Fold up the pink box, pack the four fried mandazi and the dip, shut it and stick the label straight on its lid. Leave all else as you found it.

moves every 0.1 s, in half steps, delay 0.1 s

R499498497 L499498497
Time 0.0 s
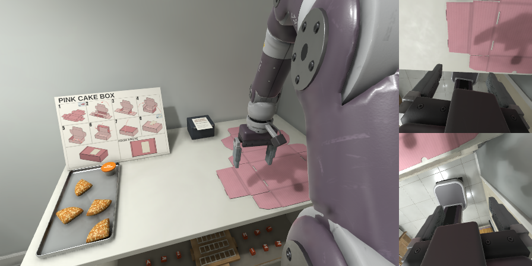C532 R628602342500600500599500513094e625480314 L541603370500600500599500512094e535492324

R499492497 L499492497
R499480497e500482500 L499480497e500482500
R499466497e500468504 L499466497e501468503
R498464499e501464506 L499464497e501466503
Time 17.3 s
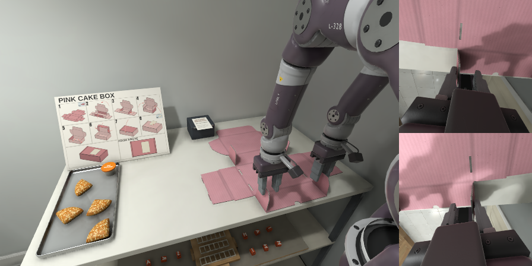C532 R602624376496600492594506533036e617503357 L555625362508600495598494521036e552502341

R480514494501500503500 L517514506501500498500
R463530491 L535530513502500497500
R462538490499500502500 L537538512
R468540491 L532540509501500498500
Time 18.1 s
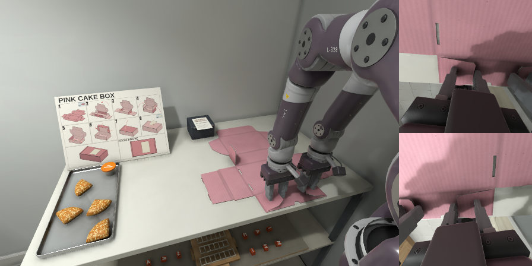C532 R593636374494599492594508533036e610514357 L564637366509599496598492521036e558513345

R506480499 L498480496
R511452502499500502503 L490454496499500497503
R516426505500500500500 L483428496500500500500
R523418512500500496514 L473418497500500504514
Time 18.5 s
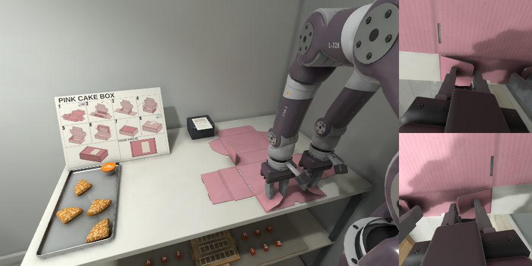C532 R594631375494599492594509533039e611509356 L563632366510599496597491521039e557509344

R537432528 L453432503498500503500
R551452547498500499514 L432452514497500501513
R557476563500502500500 L418476524500498500500
R557492570503506502513 L414490531504496500513
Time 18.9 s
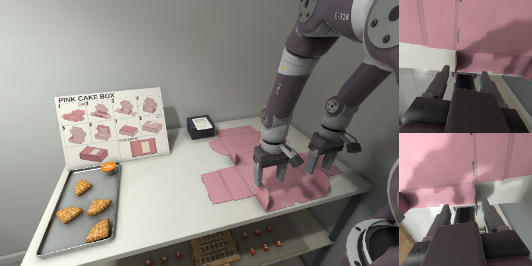C532 R602617381495600492594507533067e618498356 L553618367508600495598493521066e550497340

R556504572506508502500 L415504533506494502500
R555512570506508502509 L416512532506492502509
R557518570506506502500 L414518531506492502500
R560522566507504500505 L413522528506496502506
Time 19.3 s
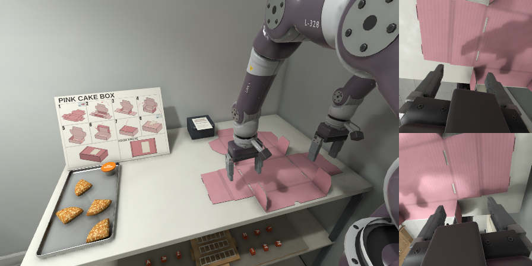C532 R614617397493600495596508528089e628502363 L534618374509600499596492525088e538500340

R561526565 L413526525503498502500
R559526559 L419526519
R540516535 L449516510
L482504503
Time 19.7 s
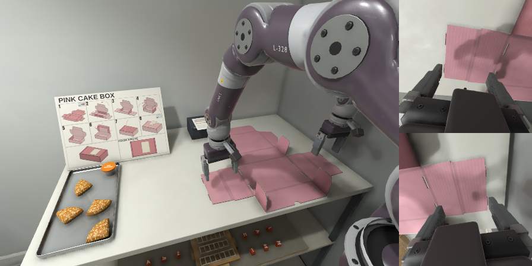C532 R626623411492600497596508527094e637511369 L516624380509600501596491527094e526510341

R504498498 L497498498
hold
hold
hold
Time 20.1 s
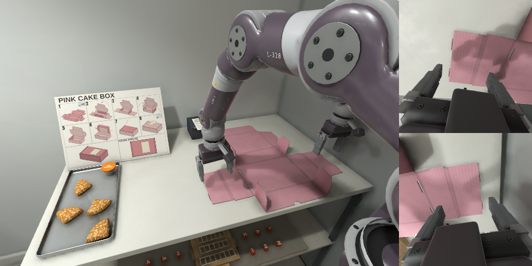C532 R628623413493600498596508527094e638512370 L514625380508600502596492527094e525511341

R500542500 L503540499
R500576500 L504576498502500501500
R498566499 L506566499
R497536498 L507534500
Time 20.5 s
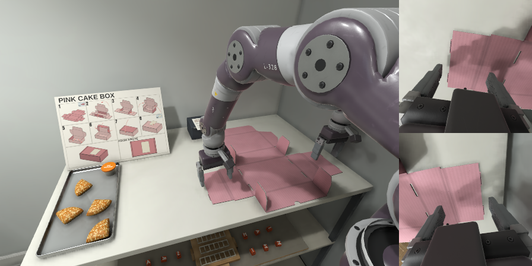C532 R628632413493600498596508527094e637520371 L514633380508600502596492527094e525518342

R493518493 L508518498
R490508494 L510508499
R485504493 L518506502
R483504494499500502500 L521504504
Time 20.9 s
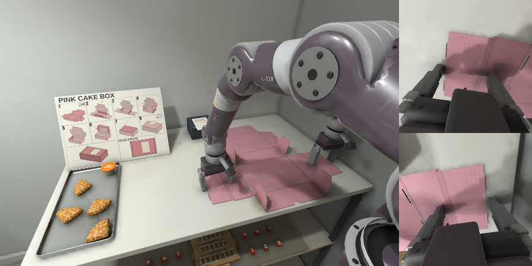C532 R627637413493600498596507527094e636525372 L515638381507600502596493527094e526522343

R486502496 L517502504
R490498496 L512500503
R492492495 L512494500
R490484494 L513486499
